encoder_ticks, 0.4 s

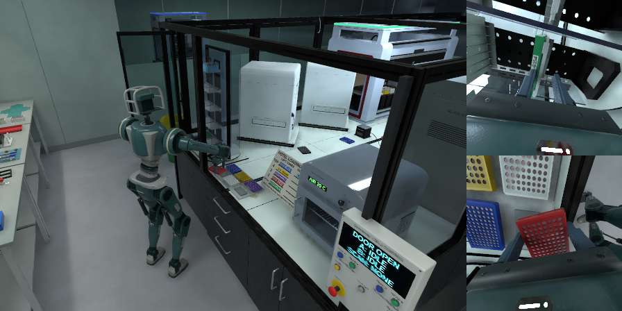R joints 67 71 -92 110 -105 71 143, 381 -343 70, 0 0 -100, -98 19 0, 83. L joints 24 10 -35 81 11 -6 100, 629 10 169, 86 -51 0, 0 -1 -100, 34. Torso joints 454. Base. Camera -1261 -1384 1254, 77 43 -48, 49 -87 0
2808,2859,1005,3301,848,2852,3671,83,2325,2157,1655,2966,2172,1981,3190,34,454,0,0,2048

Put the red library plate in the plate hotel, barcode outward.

2796,2878,995,3379,818,2850,3532,73,2318,2161,1656,2976,2174,1978,3189,34,454,0,0,2048
